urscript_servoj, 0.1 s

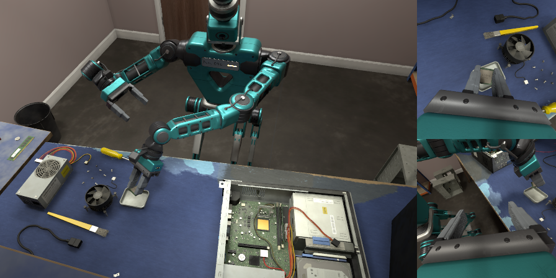R joints 25 53 12 114 -68 93 -33, 392 -252 181, 24 83 -51, 96 -28 -1, 94. L joints 89 -15 -82 37 -116 58 29, 654 -154 83, 57 -30 -76, -47 -88 0, 28. Torso joints 20. Camera 1112 227 914, -65 -18 -74, -26 97 -1
servoj([0.4427, 0.9281, 0.2099, 1.9937, -1.1830, 1.6193, -0.5717]) # right
rq_move(0) # right
servoj([1.5472, -0.2605, -1.4300, 0.6532, -2.0202, 1.0049, 0.5016]) # left
rq_move(179) # left
set_torso([0.020])

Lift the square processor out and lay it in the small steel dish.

servoj([1.5178, -0.3144, -1.4389, 0.5711, -2.0263, 0.9589, 0.4821]) # left
rq_move(190) # left
